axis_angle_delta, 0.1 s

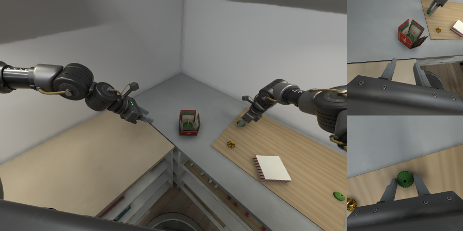R 695 -322 821, 13 16 -98, 76 -65 -1, 45. L 505 180 999, 38 -51 -77, -80 -60 0, 45. Base. Camera 129 12 1424, 68 10 -73, 14 -99 0

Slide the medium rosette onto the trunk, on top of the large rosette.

right position: -0.1 0.0 0.0; gripper: 4.2
left position: 0.0 0.0 0.0
base: 0.0 0.0 0.0
